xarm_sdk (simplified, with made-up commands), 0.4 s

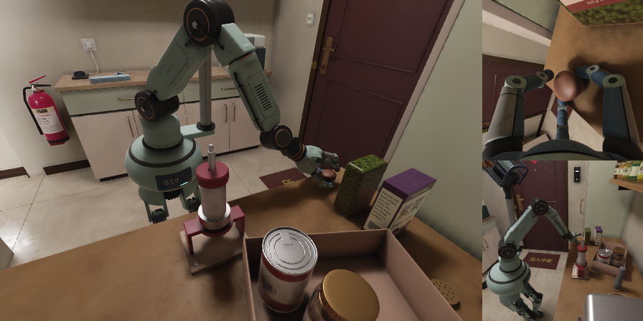R 466 435 32, 31 76 -58, -22 -53 -82, 46, tips 0 -25 147, 30 17 147, -29 16 147. Camera 842 -136 474, -72 42 -55, 49 87 3
arm.set_servo_cartesian([466.3, 434.6, 32.0, -125.2, 0.1, -22.6])
arm.set_gripper_position(272)
arm.move_thumb(0.0, -24.8, 146.8)
arm.move_index(30.0, 16.5, 147.4)
arm.move_middle(-29.1, 16.3, 146.7)

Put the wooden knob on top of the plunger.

arm.set_servo_cartesian([466.3, 434.6, 32.1, -125.2, 0.1, -22.6])
arm.set_gripper_position(232)
arm.move_thumb(0.0, -15.7, 146.9)
arm.move_index(28.9, 16.3, 147.1)
arm.move_middle(-28.3, 16.5, 146.7)
